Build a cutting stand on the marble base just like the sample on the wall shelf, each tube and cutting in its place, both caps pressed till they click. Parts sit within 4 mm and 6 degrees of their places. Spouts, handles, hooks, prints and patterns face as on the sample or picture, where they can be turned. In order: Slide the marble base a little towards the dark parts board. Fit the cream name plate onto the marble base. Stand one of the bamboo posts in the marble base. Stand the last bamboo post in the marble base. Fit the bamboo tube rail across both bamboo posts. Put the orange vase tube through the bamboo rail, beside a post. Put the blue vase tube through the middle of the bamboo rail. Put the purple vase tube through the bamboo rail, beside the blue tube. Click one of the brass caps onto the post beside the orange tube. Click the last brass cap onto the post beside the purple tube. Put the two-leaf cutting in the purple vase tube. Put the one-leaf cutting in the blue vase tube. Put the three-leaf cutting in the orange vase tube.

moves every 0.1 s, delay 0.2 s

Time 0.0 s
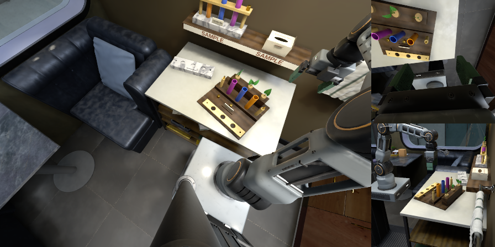C569 R615598328500600500588500453094e566534260

hold
B499500503
B496500510
B493500521
B489500533
R499500500 B486499543
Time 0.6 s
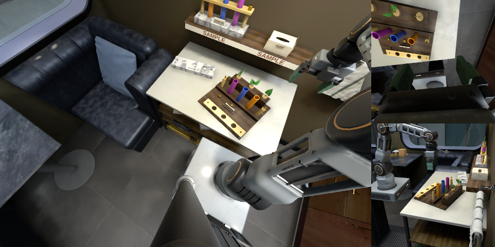C569 R615598328499600500588500453094e566534260

B483499552
R499499500 B480499559
B478499565
R499500500 B476498571
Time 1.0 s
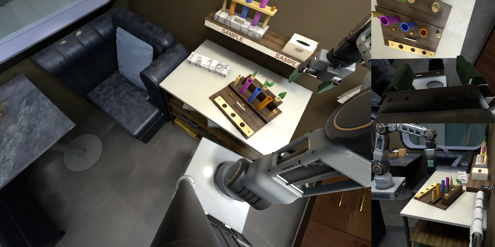C569 R615598328499600500588500453094e566534260

B474498576
B473498579
B472498580
B473498580
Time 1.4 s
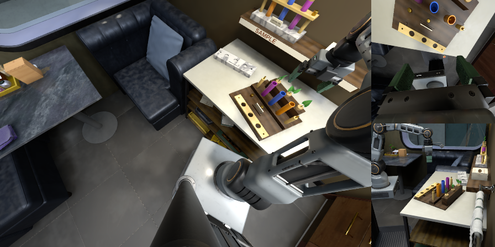C569 R615598328499600500588500453094e566534260

B473498580
B474498577
B474498573
B477498567
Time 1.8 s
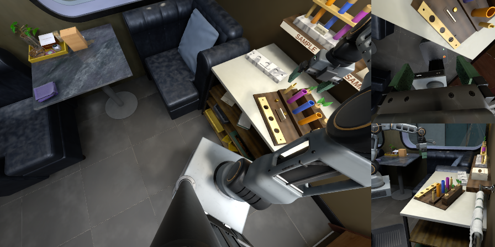C569 R615598328500600500588500453094e566534260

B479498561
B482499553
B484499544
R501500500 B488499535
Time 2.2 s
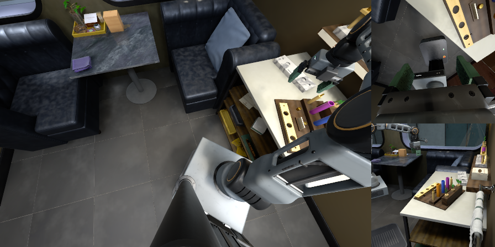C569 R615598328500600500588500453094e566534260

R501500500 B491499526
R501500500 B495499515
R502500499 B499499507
B504499508
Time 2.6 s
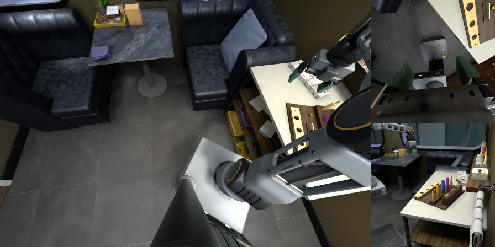C569 R615598328500600500588500453094e566534260

B509500518
R499500501 B514500531
B518500542
R499500501 B523501552
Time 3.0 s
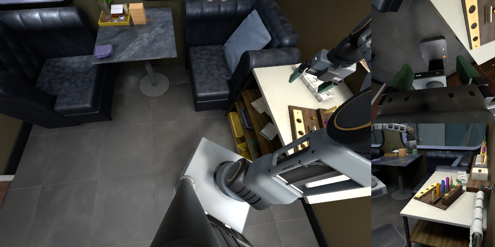C568 R615598328499600500588500453094e566534260

B528501561
B531502568
R500500501 B534502574
B536503580
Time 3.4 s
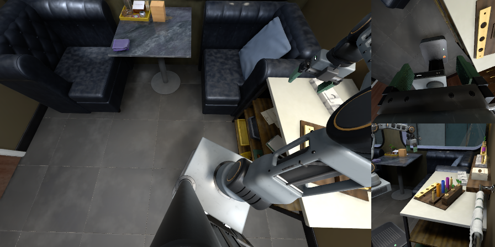C569 R615598328499600500588500453094e566534260

B538503583
B539503585
R499500500 B540503584
B538503582
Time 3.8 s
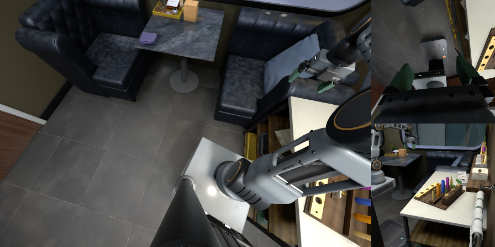C569 R615598328499600500588500453094e566534260

B537503579
B535503574
B533503568
B528503559
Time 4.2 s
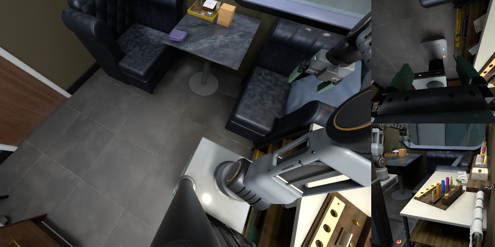C569 R615598328499600500588500453094e566534260

B524502550
R501500499 B520502539
B516501529
B510501519
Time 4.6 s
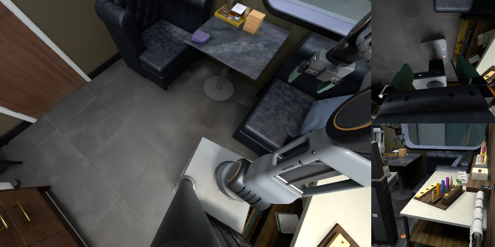C569 R615598328500600500588500453094e566534260

R500499499 B504501508
R500499498 B501501500
B501501493
B502501486
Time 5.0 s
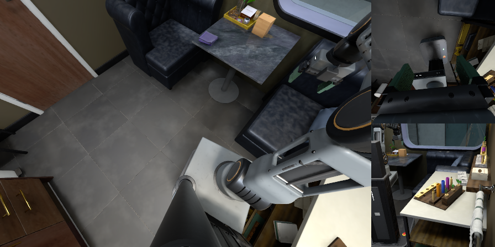C569 R615598328500600500588500453094e566534260

B504501480
B505501474
R501500500 B506501468
B506501461
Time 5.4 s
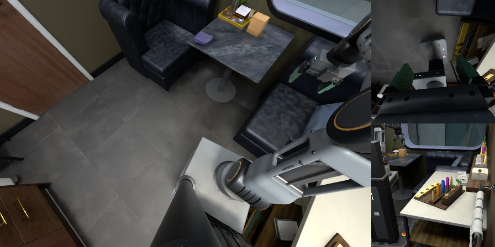C569 R615598328500600500588500453094e566534260

B507501456
R501500500 B509501452
B510501447
B511500440
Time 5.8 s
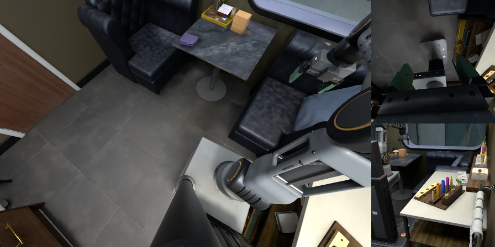C568 R616598328500600500588500453094e566534260

B511500435
B512500430
B513500426
R500500499 B514500422
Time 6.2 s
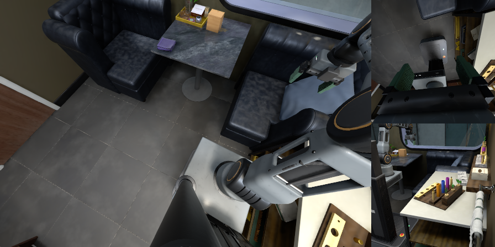C569 R616598328499600500588500453094e566534260

B514500419
B515500415
B515500412
R501500500 B516499409
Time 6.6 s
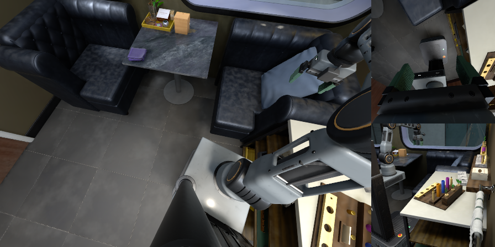C569 R616598328499600500588500453094e566534260

B516499408
B516499408
B517499406
B517499406
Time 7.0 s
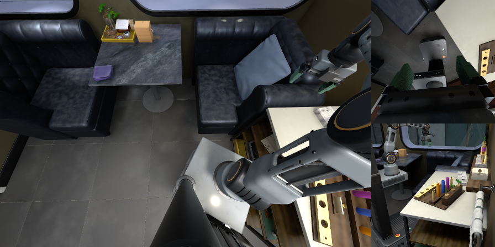C569 R616598327499600500588500453094e566534260

B517499405
R500500500 B516499405
B516499407
B516499411
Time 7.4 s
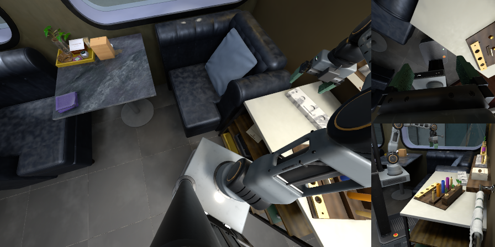C569 R616598328499600500588500453094e566534260

B516499413
B516499414
B515499417
B514499420
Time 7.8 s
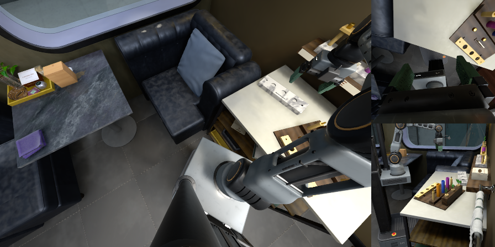C569 R616598328499600500588500453094e566534260

B513499425
B513499430
B512499434
B511499438
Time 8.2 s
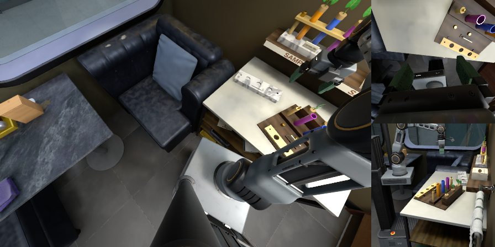C569 R616598328499600500588500453094e566534260

R499500500 B510499443
B510499449
B509500455
B507500461
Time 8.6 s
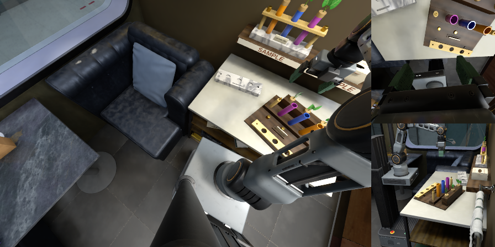C569 R616598328499600500588500453094e566534260

B506500467
B505500473
R500500501 B504500479
B503500485
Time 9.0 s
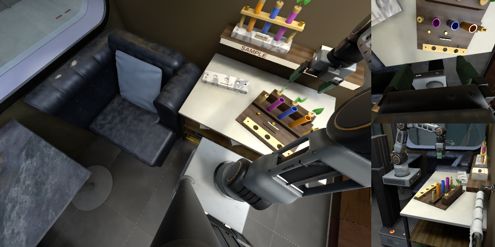C569 R616598328499600500588500453094e566534260

R499499500 B502500492
hold
hold
R493501512503498498500 B500500500
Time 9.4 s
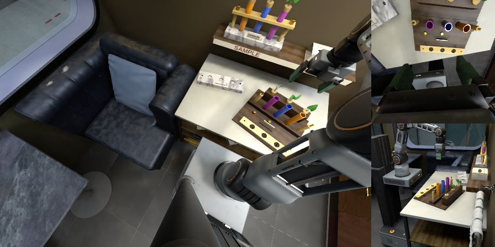C569 R615598328499600500588500453094e566534260

R486505525506497497500
R479514535506496497500
R477522538505497498500
R476528539504498498500
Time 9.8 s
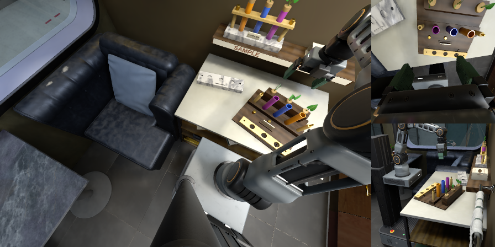C569 R610600337503600506590500457094e565535263

R476530539504498498500
R476530538504498498500
R477530538505498498500
R477530538505497498500
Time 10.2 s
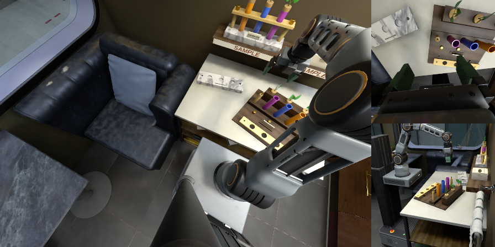C569 R599613353505599511591500459094e565539273

R476531539505497498500
R477531539505497498500
R477531538506498499500
R477531538506498499500
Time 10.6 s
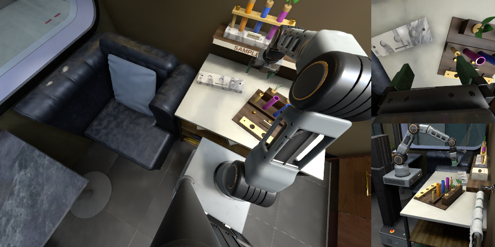C569 R589626370508598518593499463094e565545285

R476531539505497498500
R476531539505497498500
R477531538505498499500
R477531538504498499500
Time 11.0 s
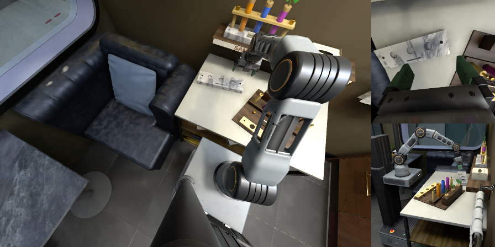C569 R579639386509596526594500466094e562555297

R477532538504498498500
R478534537505498498500
R480535534505497498500
R485532526506497499500
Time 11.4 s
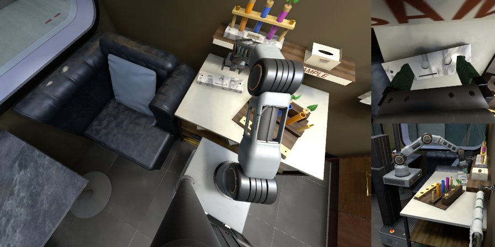C569 R569653402511594531595500469094e558570309

R490527518506497499500
R495515509504498499500
hold
hold
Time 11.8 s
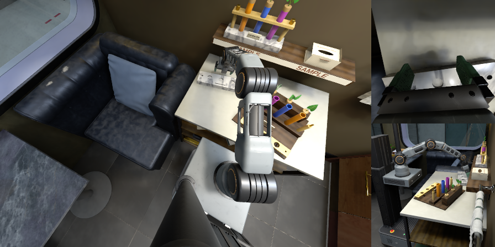C569 R564664410511592538596500473094e556581314

hold
hold
hold
R502507501
R503514502
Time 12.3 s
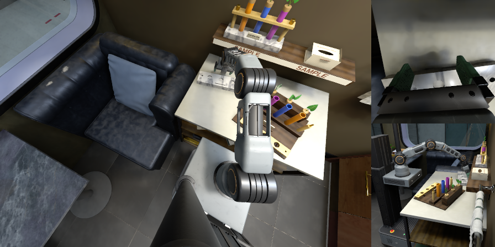C569 R564664410511592538596500473094e556581315

R503516503
R502513503
R499507496
R496503487
